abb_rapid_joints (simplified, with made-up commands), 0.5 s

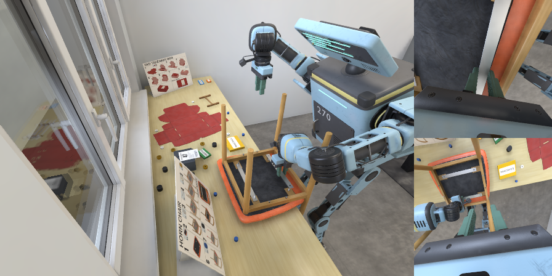R joints 149 40 -100 108 125 -96 68, 389 -169 468, 0 1 -100, 0 -100 -1, 34. L joints 104 11 -117 113 76 -68 15, 321 17 78, 0 3 -100, -100 2 0, 21. Torso joints 471. Base. Camera 837 680 945, -17 -77 -62, -96 26 -6
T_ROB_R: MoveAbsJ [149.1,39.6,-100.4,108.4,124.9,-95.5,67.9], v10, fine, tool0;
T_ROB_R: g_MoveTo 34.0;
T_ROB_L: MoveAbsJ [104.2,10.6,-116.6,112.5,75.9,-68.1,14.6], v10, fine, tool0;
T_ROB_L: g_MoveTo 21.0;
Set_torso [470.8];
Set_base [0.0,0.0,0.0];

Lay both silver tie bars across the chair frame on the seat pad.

T_ROB_L: MoveAbsJ [102.8,10.3,-117.5,111.3,74.5,-67.4,14.5], v30, fine, tool0;
T_ROB_L: g_MoveTo 0.1;
Set_base [0.0,-0.1,0.0];
